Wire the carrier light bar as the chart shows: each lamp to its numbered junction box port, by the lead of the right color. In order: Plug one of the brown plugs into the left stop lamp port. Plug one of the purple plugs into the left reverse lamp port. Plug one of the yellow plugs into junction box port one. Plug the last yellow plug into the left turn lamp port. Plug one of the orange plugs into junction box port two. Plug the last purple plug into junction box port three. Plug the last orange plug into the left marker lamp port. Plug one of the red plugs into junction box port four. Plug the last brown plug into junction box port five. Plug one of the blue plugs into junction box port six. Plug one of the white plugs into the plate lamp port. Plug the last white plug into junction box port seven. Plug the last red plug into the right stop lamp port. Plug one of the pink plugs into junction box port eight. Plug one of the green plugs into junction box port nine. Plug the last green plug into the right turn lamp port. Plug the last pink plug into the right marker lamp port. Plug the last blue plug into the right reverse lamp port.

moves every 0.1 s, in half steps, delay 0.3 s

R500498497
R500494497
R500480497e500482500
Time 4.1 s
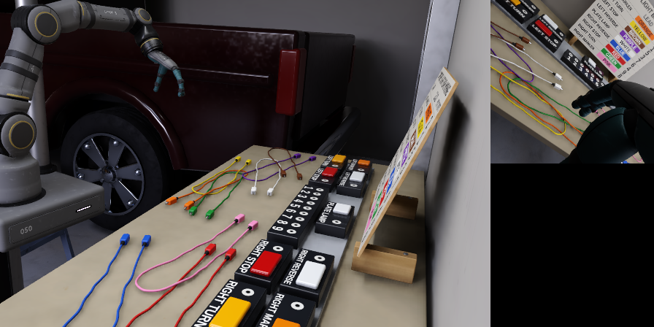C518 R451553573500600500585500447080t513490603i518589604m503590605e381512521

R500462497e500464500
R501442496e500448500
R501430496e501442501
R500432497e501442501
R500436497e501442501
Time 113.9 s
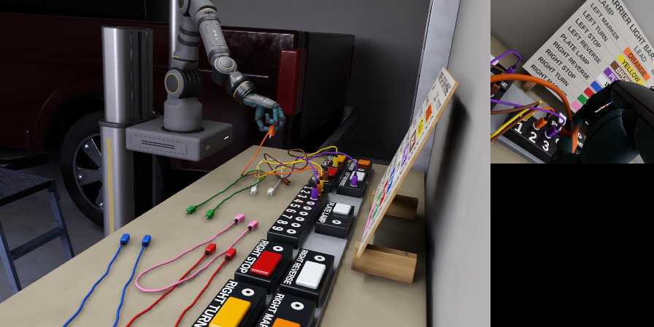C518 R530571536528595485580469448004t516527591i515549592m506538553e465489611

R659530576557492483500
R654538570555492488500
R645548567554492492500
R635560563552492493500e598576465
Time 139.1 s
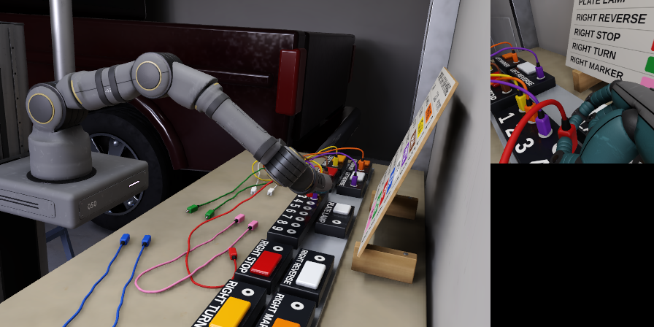C518 R548596491489564576599499514004t516527590i516549592m506538552e462531473

hold
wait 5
R504500516501500499500
R510500530503500497500
R513506535506500494500
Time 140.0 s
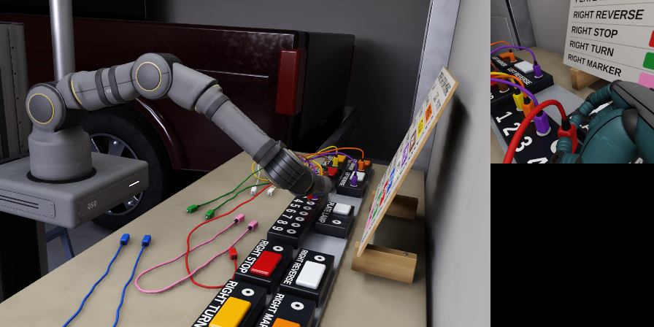C518 R548597491490564577599500513004t516527590i516549592m506538552e462532472

R511512528506500494500
R506514517
R503510508503500497500
R501510504
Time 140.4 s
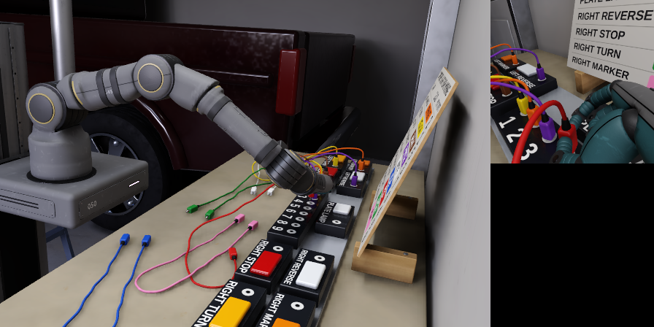C518 R550598495491562578599498513004t516527590i516549592m506538552e463532473

R499510501
R499510499
R499508499
Rt500510496i501491494
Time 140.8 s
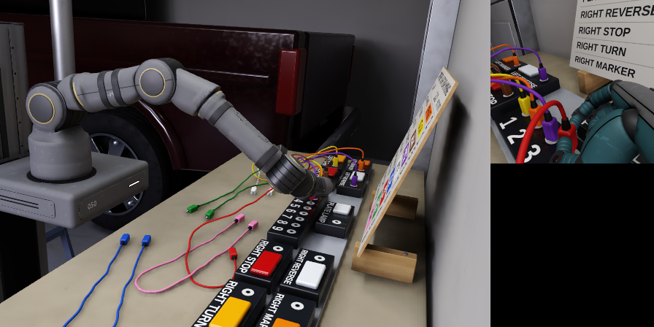C518 R550600497492561579599496513004t516527590i516549592m506538552e464534474

Rt500512495i501489493
Rt501514493i502487492
R500504500t501515492i502486491
R500506500t502517491i502484489
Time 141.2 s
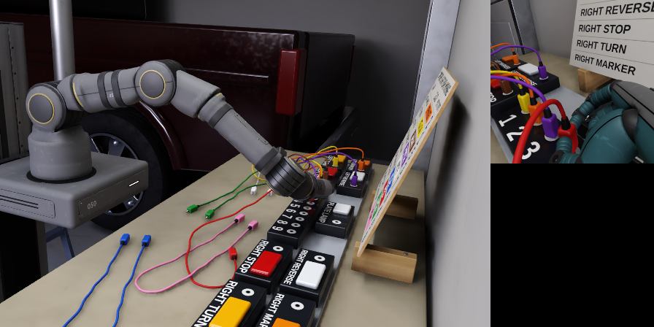C518 R550601497492561579599496513004t516527590i516549591m506538552e464535474

R499510499t502519489i504483488
R499512499
R499514499
R499516499
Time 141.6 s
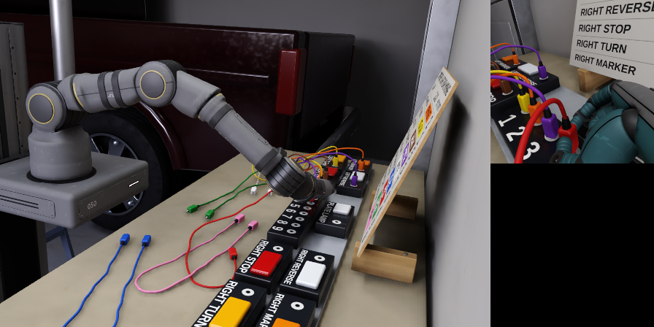C518 R550601497492561579599496513004t516527591i515549591m506538552e464535474

R499518499
R499522499
R499522499
R497524500
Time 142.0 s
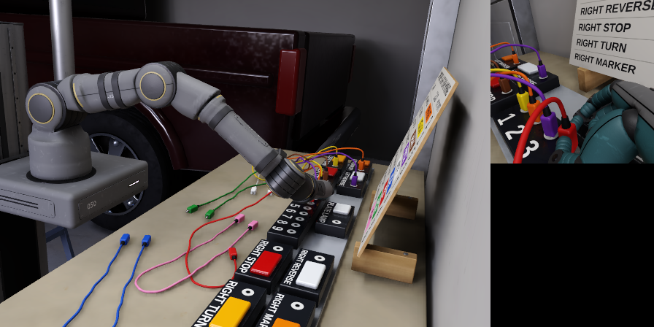C518 R550601497492561579599495513004t517527590i515549591m506538552e464536473

R497524500
R497524500t498519490i504483489
R499522499
hold
